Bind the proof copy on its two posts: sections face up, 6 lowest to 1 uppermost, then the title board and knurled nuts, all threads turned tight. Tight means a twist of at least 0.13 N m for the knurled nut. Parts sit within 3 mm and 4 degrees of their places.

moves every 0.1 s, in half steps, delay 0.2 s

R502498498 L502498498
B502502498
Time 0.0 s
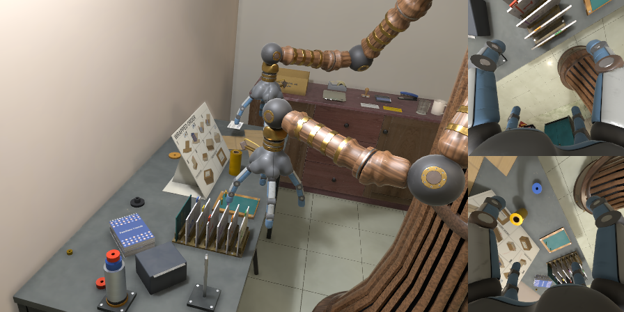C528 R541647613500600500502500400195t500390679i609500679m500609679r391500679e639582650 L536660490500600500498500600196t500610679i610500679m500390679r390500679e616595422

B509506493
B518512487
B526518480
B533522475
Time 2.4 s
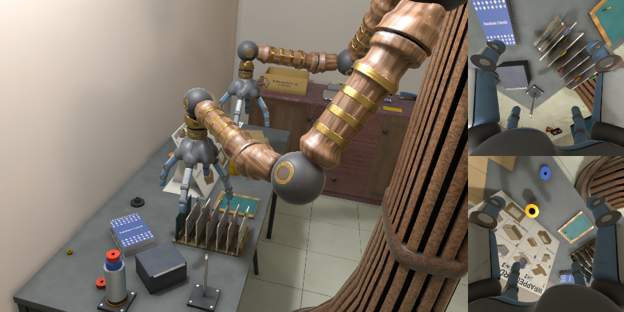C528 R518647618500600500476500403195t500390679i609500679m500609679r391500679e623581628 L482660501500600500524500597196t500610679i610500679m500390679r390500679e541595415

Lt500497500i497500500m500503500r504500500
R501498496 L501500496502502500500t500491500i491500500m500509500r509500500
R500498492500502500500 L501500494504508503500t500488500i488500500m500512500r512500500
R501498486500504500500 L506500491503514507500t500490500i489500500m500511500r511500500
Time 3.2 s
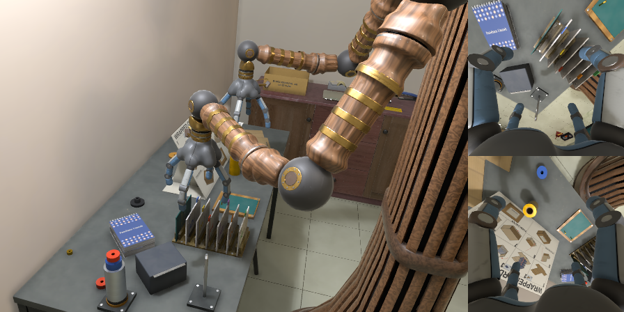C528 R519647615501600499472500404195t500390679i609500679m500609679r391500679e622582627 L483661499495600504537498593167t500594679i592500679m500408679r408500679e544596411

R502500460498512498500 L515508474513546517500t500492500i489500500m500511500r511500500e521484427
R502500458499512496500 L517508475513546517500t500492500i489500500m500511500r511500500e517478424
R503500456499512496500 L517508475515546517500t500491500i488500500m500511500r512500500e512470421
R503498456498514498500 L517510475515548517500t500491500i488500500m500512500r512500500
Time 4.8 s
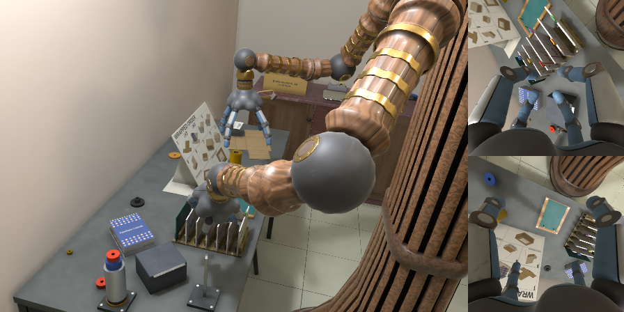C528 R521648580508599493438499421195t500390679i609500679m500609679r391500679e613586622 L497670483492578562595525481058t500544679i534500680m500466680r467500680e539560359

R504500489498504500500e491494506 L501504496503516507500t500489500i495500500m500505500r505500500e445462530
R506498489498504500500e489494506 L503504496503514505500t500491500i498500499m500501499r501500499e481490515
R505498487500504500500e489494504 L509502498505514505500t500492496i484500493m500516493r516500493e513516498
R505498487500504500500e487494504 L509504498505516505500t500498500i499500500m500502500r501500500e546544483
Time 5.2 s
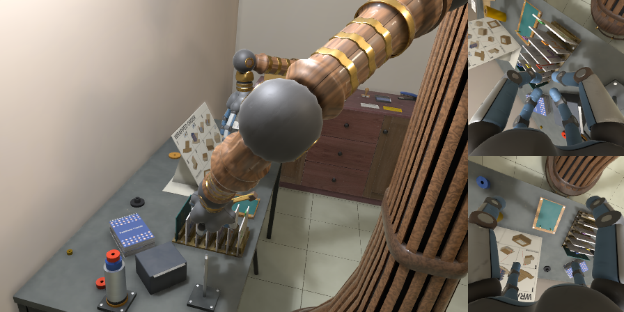C528 R521648576509599492435499424195t500390679i609500679m500609679r391500679e612587621 L496672481498575566588532466033t500528679i524500679m500475679r476500679e520545364

R503500484498504500500e487498502 L507506497505518507500t500497499i496500498m500504498r504500498e574568476
R502500478498508498500 L505510495508528512500t500489495i487500492m500512492r512500492
R503500472498510498500 L506514491511536514500t500500501i504500502m500496502r496500502e590590497
R503502472498510498500e488506489 L504516493511538514500t500499500i499500500m500501500r501500500e562572514
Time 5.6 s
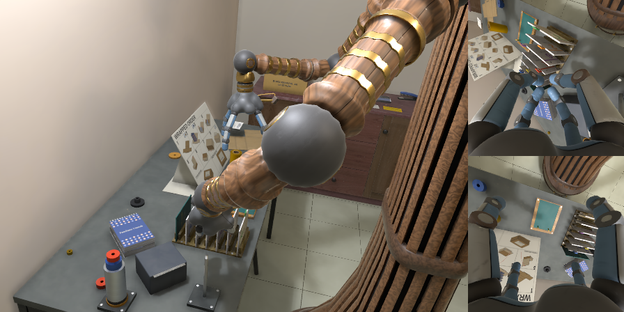C528 R521648573509599491432499426195t500390679i609500679m500609679r391500679e611586621 L498674480503573569581538456021t500522677i518500676m500482676r483500676e528552362

R502502478498508498500e485496501 L503514496509534514500t500495498i492500496m500508496r508500496e528548522
R501502486498506498500e486492509 L502510500508526510500t500503502i507500503m500494503r494500503
R502502492498504500500e488490510 L502506502505518507500t500505503i510500505
R503500494e493494507 L502504500501510504500
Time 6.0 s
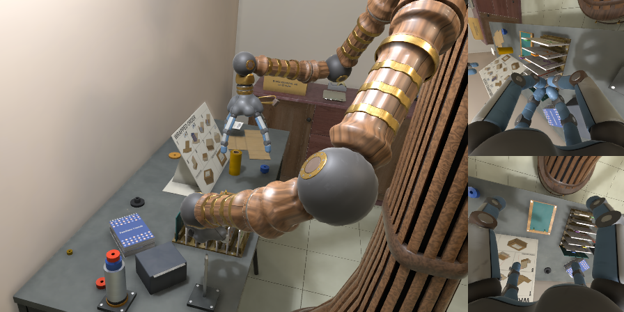C528 R522648567510599489427500431195t500390679i609500679m500609679r391500679e609587620 L499676479515567572563550441009t500516675i511501673m500488673r489501673e542567363

R505498497500502500500
hold
hold
hold
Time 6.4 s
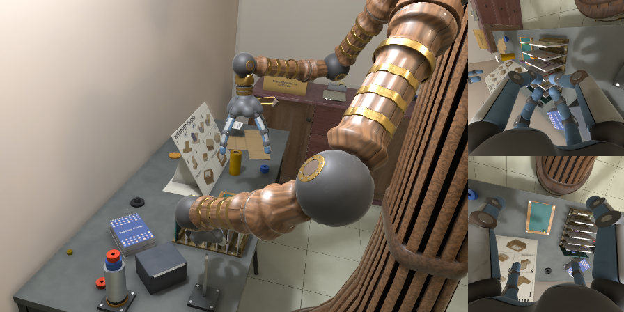C528 R522649566511599489426500433195t500390679i609500679m500609679r391500679e607586621 L499677479518567572558552438025t500523679i522500679m500478679r478500678e543569365

hold
Ri503500499r497500499
Ri512500495r488500495
Ri521500490r479500490
Ri524500487r476500487
Ri520500487r480500487
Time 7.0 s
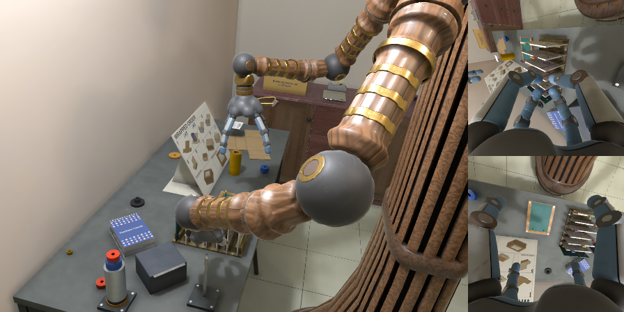C528 R522649566511599489426500433195t500390679i613500678m500609679r387500678e607586621 L498677479518567572558552438026t500523679i523500679m500478679r478500679e543569365

Ri516500488r484500488
Ri511500492r489500492
hold
hold
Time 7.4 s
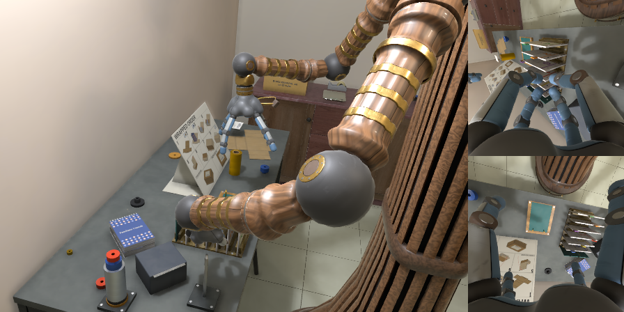C528 R522649566511599489426500433195t500390679i640500662m500609679r360500662e607586621 L499677479518567572558552438026t500523679i523500679m500478679r478500679e543569365

L503502505
L504506511
L506516522500502502500
L506524532
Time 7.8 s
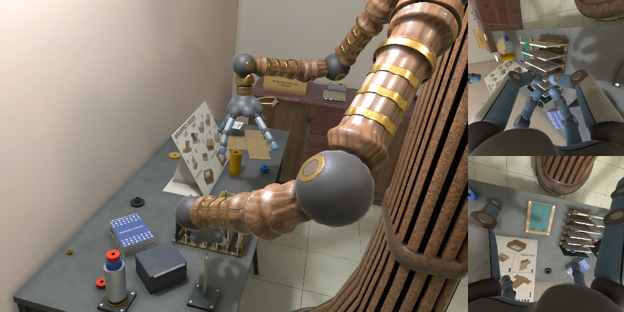C528 R522649566511599489426500433195t500390679i645500658m500609679r355500658e607586621 L499678479518567572558552438026t500523679i523500679m500478679r478500679e543569365

L509530538
L508534540
L510534541
L511534539e492524541
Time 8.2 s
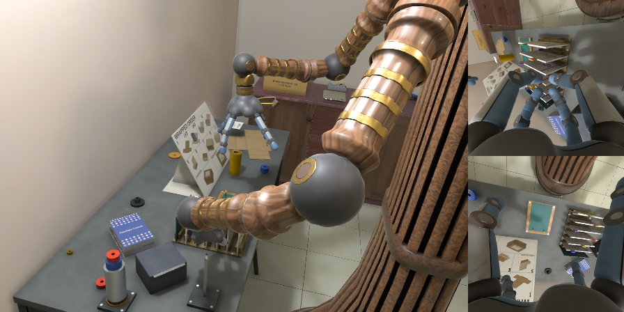C528 R522649566511599489426500433195t500390679i645500659m500609679r355500659e607586621 L499683485518567572557552437026t500523679i523500679m500478679r478500679e542574370

L511532537e490522539
L510528533t500498500i497500500m500502500r502500500e495522538
L508520524t500495500i495500500m500504500r504500500e497516528
L506510511i494500500m500505500r505500500e497508516
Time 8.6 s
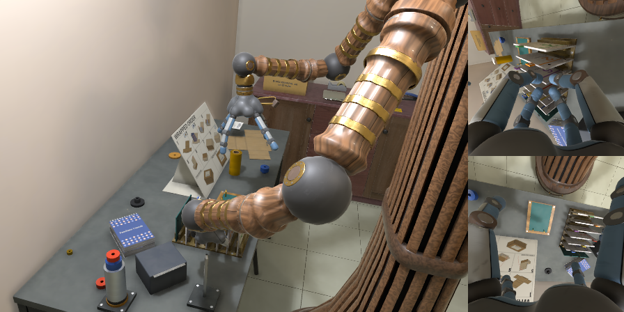C528 R522649566511599489426500433195t500390679i645500659m500609679r355500659e607586621 L501691494518567572557552437026t500523679i523500679m500478679r478500679e540579379

L503504505t500495500i494500500m500505500r505500500e496504507
L502500500t500495500i494500500m500505500r505500500
Lt500495500i495500499m500505500r505500500
Lt500495500i494500499m500505500r505500500
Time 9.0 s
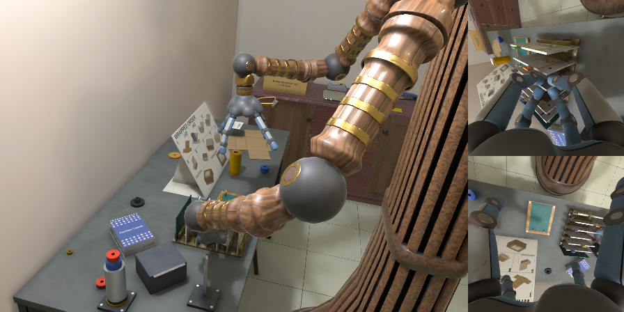C528 R522649566511599489426500433195t500390679i645500659m500609679r355500659e607586621 L502694497518567572557552437016t500518679i517500679m500482679r482500679e540581382

Lt500496498i493500497m500506497r506500497
Lt500489492i481500488m500518488r518500488
Lt500481487i471500480m500528480r528500480
Lt500480486i469499477m501529478r530500478
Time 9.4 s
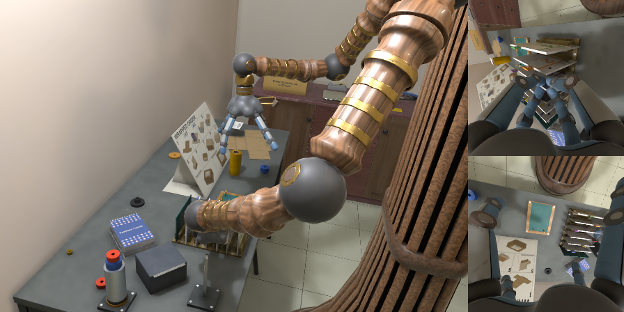C528 R522649566511599489426500433195t500390679i645500659m500609679r355500659e607586621 L502694497518567572557552437009t500514680i514500680m500485680r485500680e540581382

Li471499479m501528480
Lr528501480
Lt500482488
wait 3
L502496498
L504496499
Li471498480m502527481r528502480
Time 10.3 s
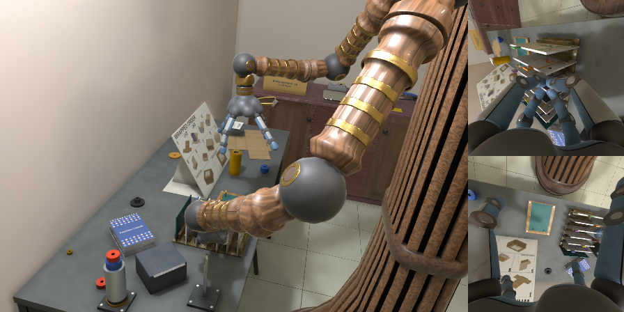C528 R522649566511599489426500433195t500390679i645500659m500609679r355500659e607586621 L502694497518567572557552437004t500512677i511501678m499488677r488499678e540581382

hold
hold
Rt500506500m500495500 L502490500
Rt500511500m500489500 L502478500
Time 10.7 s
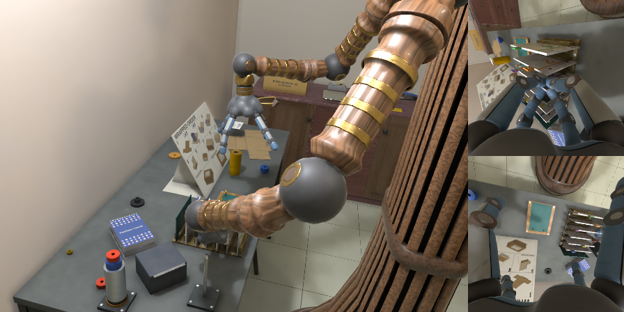C528 R522649566511599489426500433195t500390679i645500659m500609679r355500659e607586621 L502693497518567572557552437004t500512677i511501678m499488677r488500678e540581382

Rt500512500m500489500 L500454498
Rt500509500m500489500 L500430498e476458467
Rt500506500m500489500 L502410498i471498479r528503480e467444459
R502500500t500505500m500489500 L504404501e467440461
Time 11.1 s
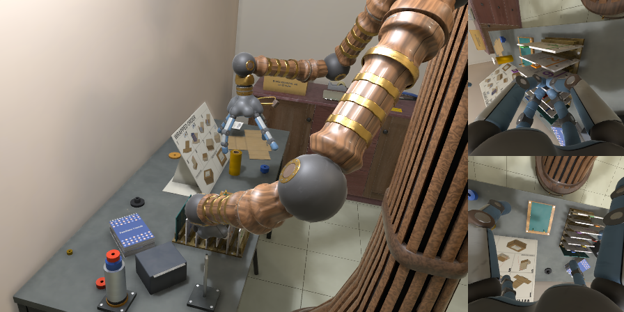C528 R522649566511599489426500433175t500403679i645500659m500598679r355500659e607586621 L502686497517567572557552437004t500512677i511501678m499488677r488500678e539578379

Rt500505500m500489500 L502406500e472444466
Rt500507500m500489500 L502418500502502498500e479454473
R504500501t500507500m500489500 L502444500504498493500e493478484
Rt500508500m500489500 L502470500505494487500e507502495
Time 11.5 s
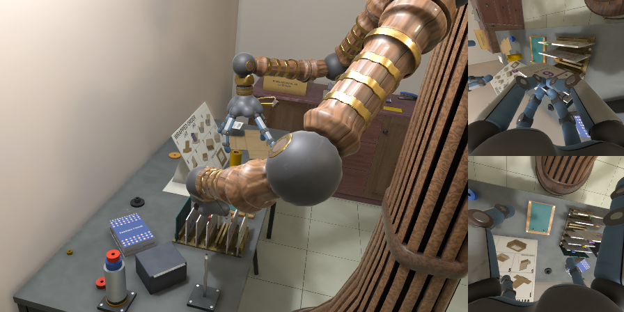C528 R522649566511599489426500433154t500410679i645500659m500584679r355500659e607586621 L502667497517568572557552437004t500512677i511501678m499488677r488500678e532564369

Rt500508500m500490500 L502488500509490477500e524526503
Rt500508500m500496500 L502498500510484467500e535542511
R502500498t500508500m500497500 L502502500513478456500i471497479m503527481r528504480
Rt500508500 L502502500514476450500
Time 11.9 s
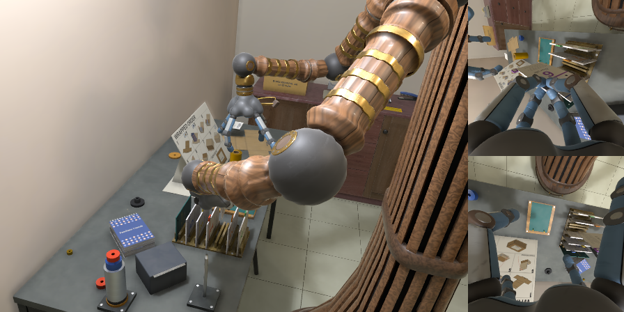C528 R522649566511599489426500433131t500420679i645500659m500571679r355500659e608586621 L502661497521562575567547443004t500512677i511501678m499488677r488500678e532562367

Rt500499500m500495500 L503504505514474448500
Rt500510499i498500502m500478497r502500502 L504504511513474445500
R497500493t500504500i501500499m500500499r499500499 L509504518513474443500e526546534
R491500484t500503500m500506500 L508504522515474446500e526544534
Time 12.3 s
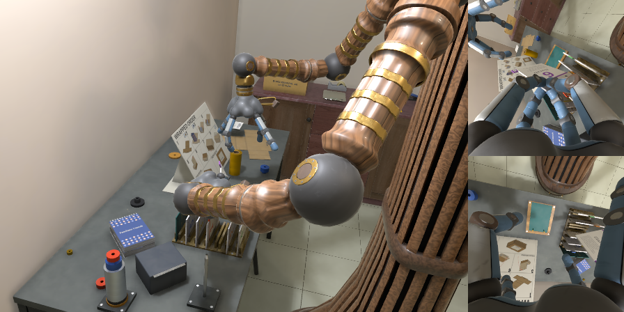C528 R522649566511599489426500433121t500426679i645500659m500568679r355500659e608586621 L502661498527545585590521461004t500512677i511501678m499488677r488500678e542573370

R475502460 L509504524515472446500e546554538
R461502437i502500498r498500498 L511504527515472446500e559558542
R453504419 L513504527515474446500e566558548
R446504414 L511504527513474445500m504527481r528505480e566554546
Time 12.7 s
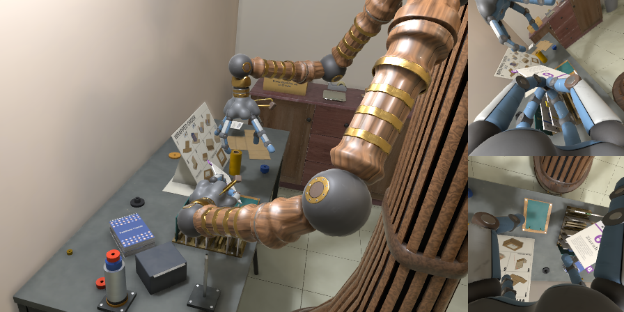C528 R517650560511599488426500433117t500431679i644500659m500568679r356500659e603587619 L504661504523524594597484481004t500512677i511501678m499488677r488500678e549584377

R449504417500498502500i503500497r497500497 L511504527512474447500e568550546
R455504428 L511502529514474452500e567542544
R471502451 L511500529512478460500e550530536
R487500475 L511502527509484467500e531520527
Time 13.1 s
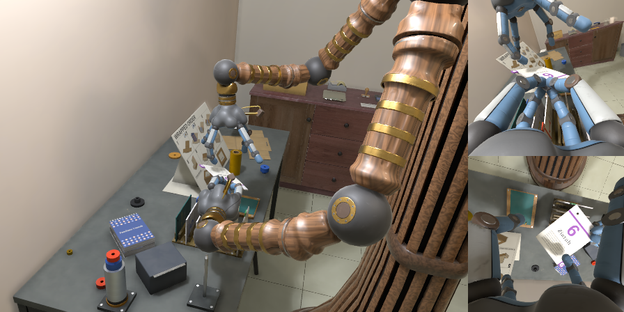C528 R506651542512599489427501432118t500431679i644500660m500569679r356500660e587588608 L505662509510507599585447495004t500512677i511501678m499488677r488500678e564595387

R495498493 L509502524504490478500
L510500520502494490500
L506498511501498496500
L503498505
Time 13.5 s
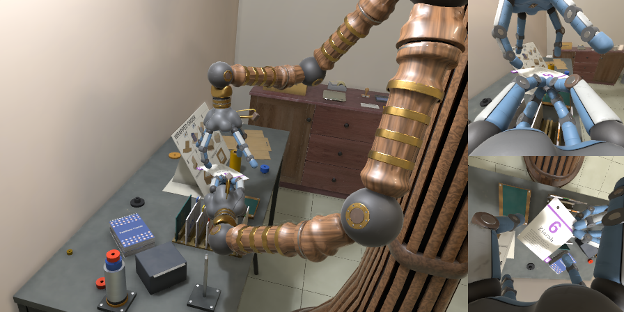C528 R503651537511599489426501432118t500431679i644500660m500569679r356500660e581588604 L506662515500500600572430500004t500512677i511501678m499488677r488500678e573600392

hold
Lt499481488i471496479r528506479
hold
hold
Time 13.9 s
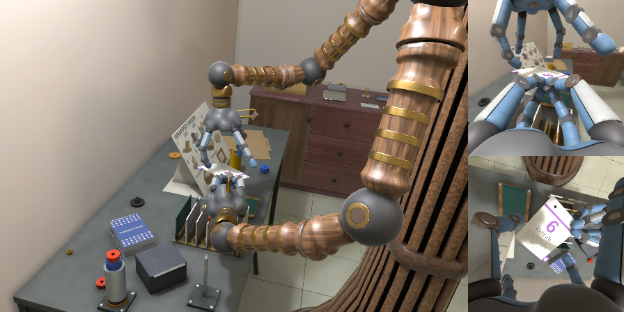C528 R503651537511599489426500432118t500431679i644500660m500569679r356500660e581588604 L506662516499500600571430500004t500512677i511501678m499488677r488500678e573601393

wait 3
R504498501
Lt499481487m505526481
hold
hold
R504506501498500502500
R504514501493500503500
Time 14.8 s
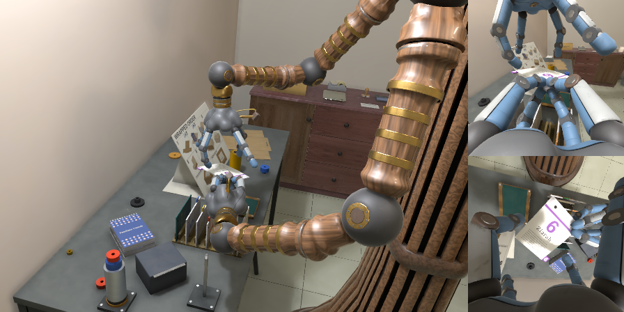C528 R503651537511599489426500432118t500431679i644500660m500569679r356500660e581588605 L506662516499500600571430500005t500512677i511501678m499488677r488500677e573601393

R506522501489500504500
R508530500487502506500 Lt499481488r528507480
R509534498484502507500
R507534497484500507500t500503500i502500498m500497500r498500498
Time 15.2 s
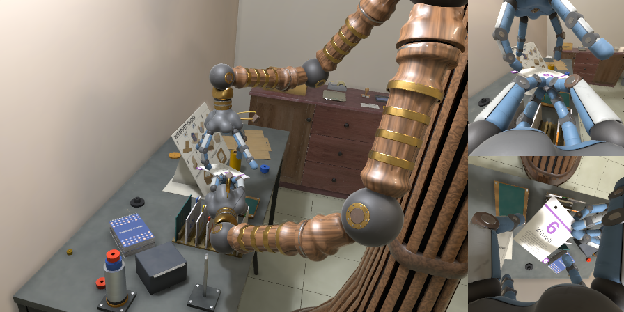C528 R503654537509598484427496432118t500431679i644500660m500569679r356500660e585590605 L506662516499500600571430500005t500512677i511501678m499488677r488500677e573601393

R507526497489500504500t500505500m500495500
R504516499493500503500t500505500m500495500
R503508496t500505500m500495500 L502500500
Rt500505500m500495500
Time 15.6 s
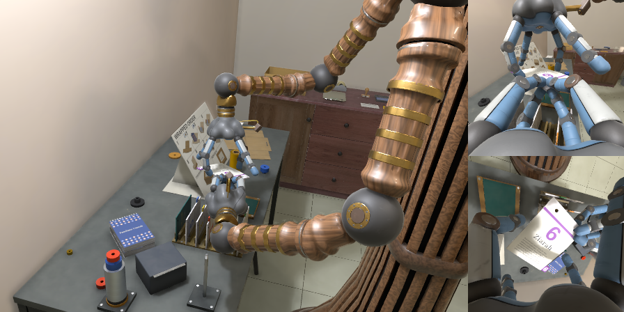C528 R504661536505596474426486434113t500434679i643500660m500567679r357500660e593594603 L506662516499500600571430500005t500512678i511501678m499488677r488500677e573601393

Rt500505500m500495500
Rt500506500m500495500 Lt499481487i471495479m506526482r528508480
Rt500502500m500498500
Rt500504499i500500499m500494499r500500499
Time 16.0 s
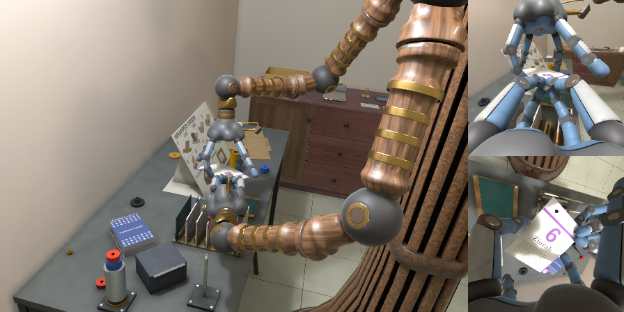C528 R504662536504596473427484434103t500439679i643500661m500562679r357500661e594594603 L506662516499500600571430500005t500512678i511501678m499488677r488500677e573601393

Ri498500502r502500502
Rt500505499i497500502m500493499r503500502
Ri498500501r502500501
hold
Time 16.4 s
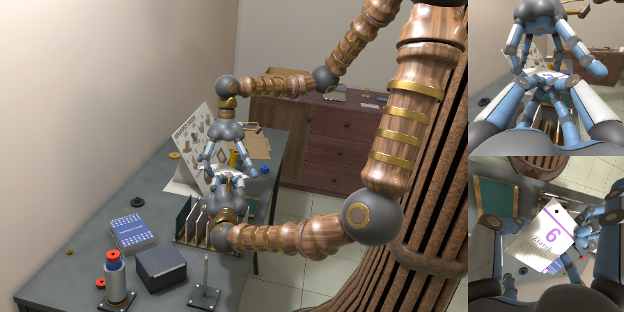C528 R504662536504596473427484434101t500440679i640500663m500561679r360500663e594594603 L506662516499500600571430500005t500512677i511501678m499488677r488500677e573601393

Ri502500499r498500499
hold
Lt499485491i478496485m504520487r522503486
Lt500495497i492499496m502507496r508502496
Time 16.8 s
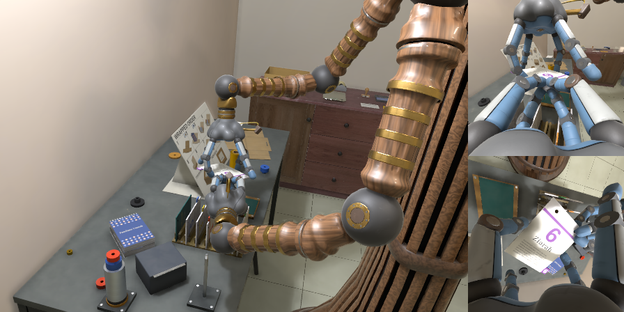C528 R504662536504596473427485434101t500440679i633500668m500561679r367500668e594594603 L506662516499500600571430500005t500512677i511501678m499488677r488500677e573601393

Ri499500500r501500500 Lt500501500i501500500m500499500r499500500
Lt500501500i501500500
Ri497500502r503500502 Lt500501499i501499499m500499499r499501499
Ri494500504r506500504 Lt500502499i502499499m501498499r498501499
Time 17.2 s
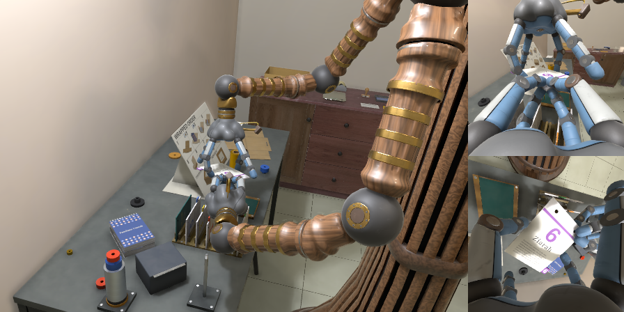C528 R504662536504596473427485434101t500440679i636500666m500561679r364500666e594594603 L506662516499500600571430500007t500514678i512501679m499487678r486500678e573601393

R502498500 Lt500503500i503499500m501497500r498501500
Lt500502500i503499500r498501500
Lt500503500i504499500m501496500r496501500
R505498505 L503498496t500505501i507499501m500495501r494500501
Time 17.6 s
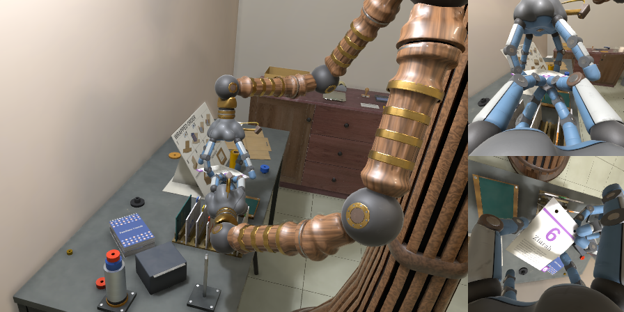C528 R504662536504596473427485434101t500440679i631500669m500561679r369500669e594594603 L506662516499500600571430500012t500516677i515501678m499485677r484499677e573601393

R510498512498502500500 L501498494m500495501
R519498528498514500500 L501500486t500503501
R528498544500528498500e548504516 L499500475500500502500m500498501
R535498560501550496500e557490542 L490502466498504508500
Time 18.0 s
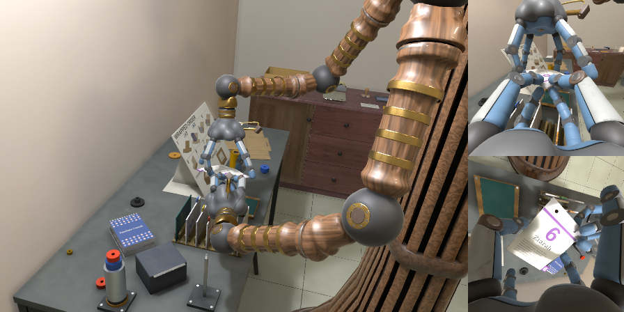C528 R505662537504596472426484434100t500441679i629500670m500561679r371500670e595594603 L506662516499500600571430500022t500521678i521500679m500480678r479500678e573600393

R537500569499570494500e563472565 L483504460497508516500r499500500
R539500569500580492500e561460575 L475506460493512527500m500499500
R538500565498580491500e565472552 L469510463491518537500
R535500558498582491500e578502505 L462512464489522545500
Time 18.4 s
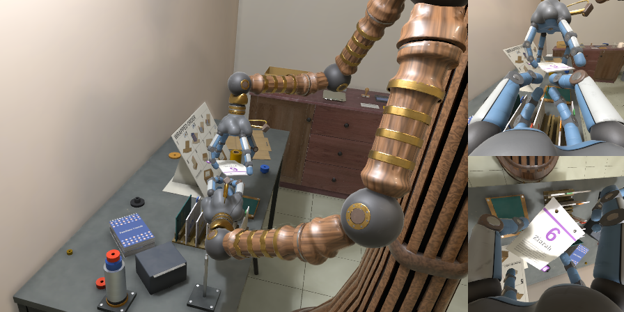C528 R511662549496596472407486465100t500441679i629500670m500561679r371500670e609593612 L504663508502501600575434499025t500522679i522500679m500478679r478500678e571599391

R533502551498590491500 L458514465486526550500
R529510540500596492500 L453514468485528556500
R520526524500598490500 L449518472484528560500e418466504
R510544510500600490500 L448522475484528560500e421464507
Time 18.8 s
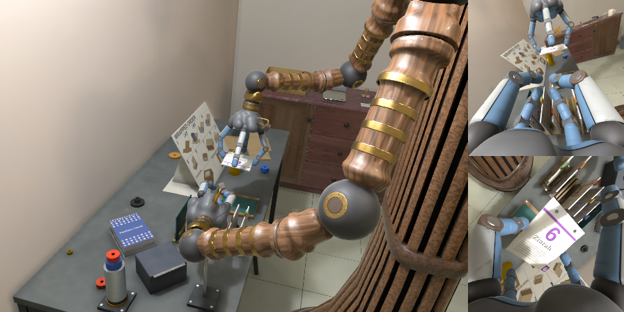C528 R518662562485596477404492528100t500441679i629500670m500561679r371500670e626592615 L496666501516513598592461490026t500522679i522500679m500477679r477500678e558595390

R504566501500602490500 L447526479484528560500e429468510
R502582498500600490500 L450530486484528560500e438472512
R501588496502596490500e486532424 L453532491484528560500e448474514
R501590496502588492500e474520448 L458534498484528560500e458478514
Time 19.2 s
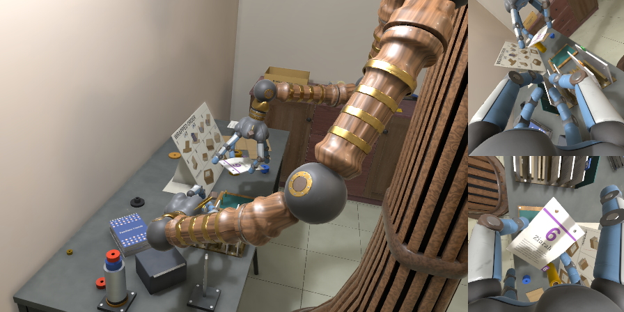C528 R520672566479597490450498587100t500441679i629500670m500561679r371500670e637601596 L485672495526533591596502471026t500522679i523500679m500477679r477500678e542588392

R503590496501570494500e467510479 L468538506484528560500e469484512
R504584499501548496500e465502503 L478538510484526558500e480490506
R504568499500524498500e468498516 L491532513487520546500e491494502
R504548501500508500500e476494520 L499522514491514535500e496496499
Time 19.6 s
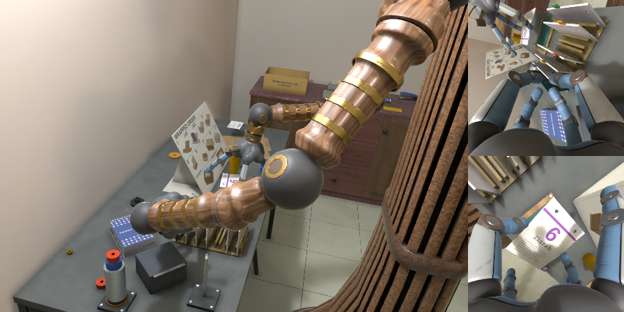C528 R520692566483599503513500599100t500441679i629500670m500561679r371500670e633606585 L475681494525555580577538449026t500522679i523500679m500477679r477500678e533583395

R504526501e484494519 L502510509494508519500e498498502
R504510499e489496514 L504504503496502507500
R502502500e493498507
Re496500501 L502498500500500500500
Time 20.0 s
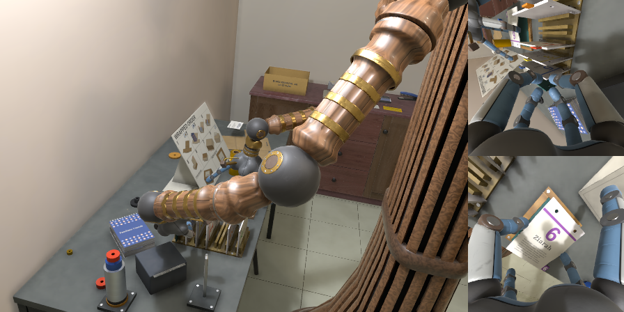C528 R520703566485599505525499597100t500441679i629500670m500561679r371500670e628605589 L474687496518566573558552438026t500522679i523500679m500477679r477500678e532583394

L502498500
hold
hold
hold
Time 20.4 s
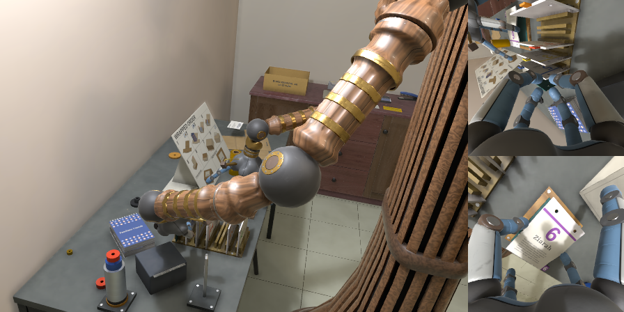C528 R520704566484599505524499597100t500441679i629500670m500561679r371500670e627604590 L474687496518567572557553437026t500522679i523500679m500477679r477500678e532583394

R500494500499500494500e482502497 L504502503
R500490500496500489500e472502497 L504506509
R500492498498500491500e475500501 L507512518
Re484496509 L508518522
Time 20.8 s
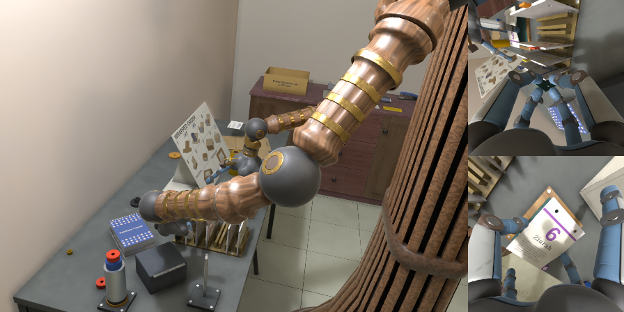C528 R520703566488599504524499597100t500441679i629500670m500561679r371500670e626604590 L474688497518567572558553437026t500522679i523500679m500477679r477500678e532583395

R502504500 L509522524
R502510502 L511520525t500497500i497500500m500502500r502500500
R502514500 L508514520t500495500i494500500m500504500r504500500
R502514500 L504508511t500495500m500504500
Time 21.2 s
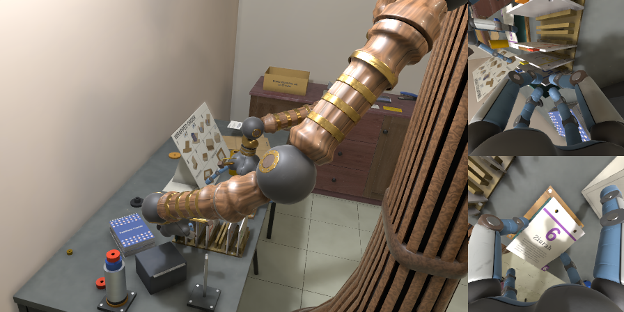C528 R520703566490599504524499597100t500441679i629500670m500561679r371500670e623604592 L475692502518566572558552437025t500522679i522500679m500477679r477500678e532585400

R502514498 L503504505t500495500i494500499m500505500r505500500
R504516499 Lt500495500i494500499m500505500r505500500
R502516500 Lt500495500i495500500m500505500r505500500
R502516500 Lm500505500r505500500
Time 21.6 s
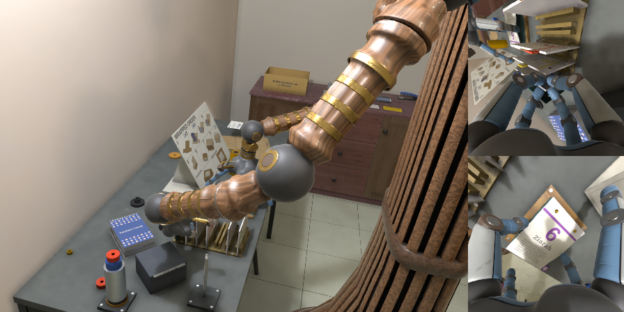C528 R520707566490599503524499597100t500441679i629500670m500561679r371500670e623604590 L476694504518567572558552437014t500516679i516500679m500482679r482500679e532586403

R502516500 Lt500496497i494500496m500506496r506500496
R502516498 Lt500489493i483500489m500517489r517500489
R502514498 Lt500485490i478500485m500522485r522500485
R502510500 Lt500485491
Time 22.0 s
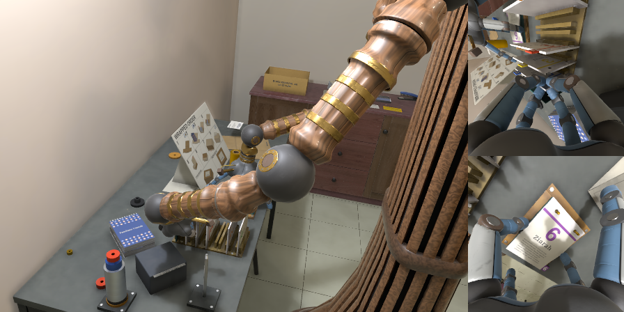C528 R520711566490599504524499597100t500441679i629500670m500561679r371500670e622605589 L476694504518567572558552437008t500513679i513500679m499485679r485500679e532586403

R502504500 Lt500483489i476499483m501524484r524501484
R502502500 Lt500482488i474499481m501525482r525502482
Lt500482488i473500481m501526482r526502482
Lm502527482r526502482
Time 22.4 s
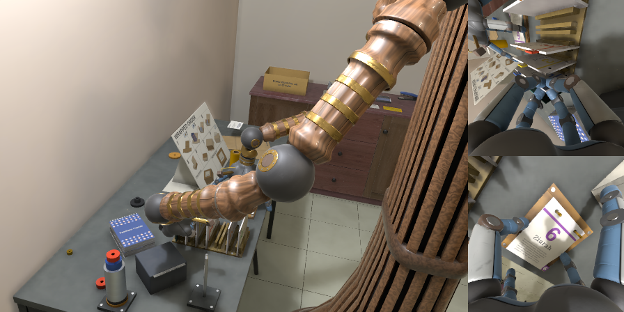C528 R520713566490599503524499597100t500441679i629500670m500561679r371500670e621605588 L476694504518567572558552437005t500511677i511500677m499487677r487499677e532586403

Lt500482488i473499481
Lr526503482
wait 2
Rt500502500m500497500 L504490501
Rt500501500m500499500 L504478501
Rt500499500m500501500 L500452498e490482467
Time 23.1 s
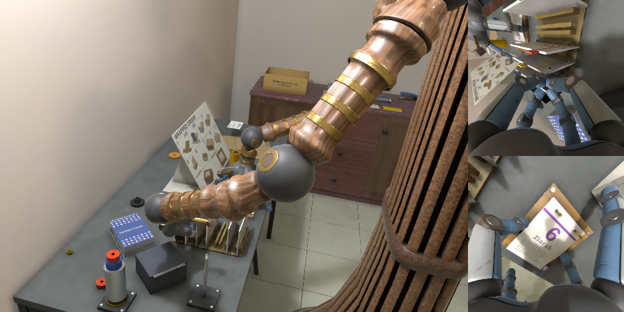C528 R520713566490599503524499597100t500441679i629500670m500561679r371500670e621605588 L476694504518567572558552437004t500511677i511500677m499487677r487499677e532586403

Rt500498500m500502500 L500428498e487470453
Rt500497500m500502500 L500410498e486464444
R502498498t500496500m500503500 L502402500e486460448
R504490499t500489500i507500495m500508500r493500495 L502406498e485460454
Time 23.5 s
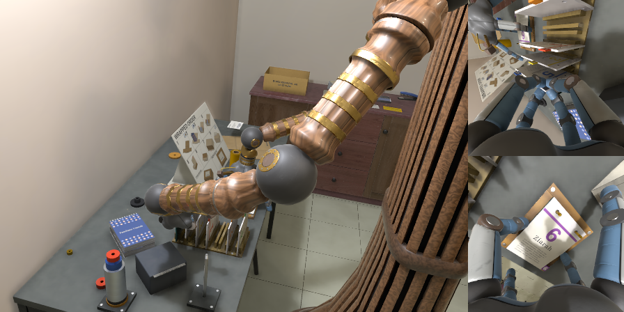C528 R520713566490599503524499597103t500440679i629500670m500563679r371500670e621605588 L476685504518567572558552437004t500511677i511500677m499487677r487499677e531582395

R502474500i511500492m500507500r489500492 L502418500e486466467
R502440500t500495500i513500491m500504500r487500491 L504444501503498494500i473499480m503526481r526504482e491482484
R502406500500498500500i510500493r490500493 L502468502505494487500e498498500
R502384502500488500500t500501500i506500495m500499500r494500495 L502488500507490475500e503514515
